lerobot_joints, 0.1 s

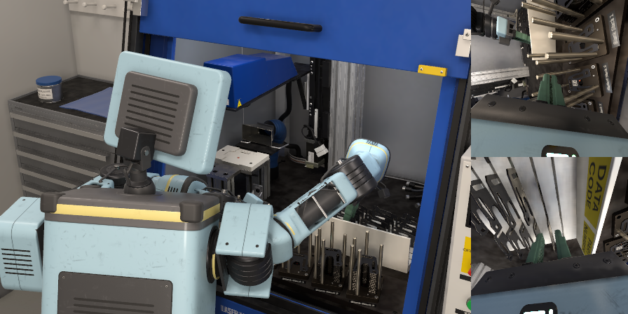R joints -44 138 36 53 -39 70 -75, 614 -461 90, 9 21 -97, -92 39 0, 22. L joints 111 -10 -92 100 32 -73 -16, 429 -249 154, 65 -54 -54, -34 43 -84, 2. Torso joints 444. Base. Camera -1190 -467 1083, 90 17 -41, 18 -98 -2
{"right_j1.pos": -44.1, "right_j2.pos": 137.7, "right_j3.pos": 36.1, "right_j4.pos": 52.6, "right_j5.pos": -38.7, "right_j6.pos": 69.7, "right_j7.pos": -75.2, "right_grip.pos": 20, "left_j1.pos": 111.0, "left_j2.pos": -10.5, "left_j3.pos": -91.6, "left_j4.pos": 99.9, "left_j5.pos": 32.4, "left_j6.pos": -72.9, "left_j7.pos": -16.4, "left_grip.pos": 2, "t1.pos": 444.3, "forward.pos": 0.0, "left.pos": 0.0, "turn_left.pos": 0.0}

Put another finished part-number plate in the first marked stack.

{"right_j1.pos": -46.5, "right_j2.pos": 138.0, "right_j3.pos": 36.3, "right_j4.pos": 53.3, "right_j5.pos": -38.4, "right_j6.pos": 66.7, "right_j7.pos": -75.4, "right_grip.pos": 20, "left_j1.pos": 103.1, "left_j2.pos": -10.2, "left_j3.pos": -96.9, "left_j4.pos": 100.0, "left_j5.pos": 16.8, "left_j6.pos": -72.0, "left_j7.pos": -6.0, "left_grip.pos": 0, "t1.pos": 444.4, "forward.pos": -0.1, "left.pos": -0.1, "turn_left.pos": 0.0}
